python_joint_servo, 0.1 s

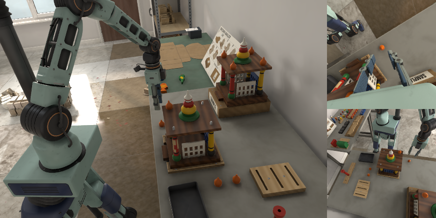R joints -64 32 -9 103 6 44 56, 298 414 143, 1 1 -100, 8 100 1, 48. Torso joints 405. Base. Camera 471 -565 765, -13 82 -55, 99 9 -10
arm.servo_j([-1.120, 0.561, -0.155, 1.803, 0.110, 0.776, 0.986])
arm.gripper.move(0.048)
torso.move(0.405)
base.move(0.000, 0.000, 0.000)

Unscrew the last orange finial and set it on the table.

arm.servo_j([-1.220, 0.480, -0.290, 1.757, 0.165, 0.925, 1.443])
